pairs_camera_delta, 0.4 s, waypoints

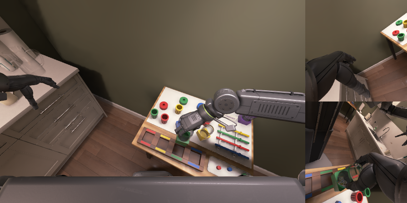R 142 128 497, 0 56 83, -96 24 -16, 47, tips 13 8 105, 20 68 105, 5 68 105, -9 35 47, -18 35 42. L -391 -20 430, 0 57 82, -26 79 -56, 81, tips 13 10 103, 18 -89 104, 3 -90 105, -11 -90 102, -24 -88 86. Base. Head 0 55. Camera 1560, 0 -57 -82

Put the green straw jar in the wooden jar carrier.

R: position x=+1 y=+75 z=+56 rotation rx=-0.7 ry=+3.0 rz=+4.7 grip=-14 thumb thumb_x=+3 thumb_y=+38 thumb_z=-10 index index_x=-2 index_y=-21 index_z=-4 middle middle_x=-1 middle_y=-19 middle_z=-5 ring ring_x=+1 ring_y=-1 ring_z=+1 little little_x=+1 little_y=-1 little_z=+1 | L: position x=-1 y=+0 z=+1 rotation rx=+0.0 ry=-0.1 rz=-0.1 | base forward=+0 left=+0 turn_left=+0.0 | head pan=+0.3 tilt=-0.1
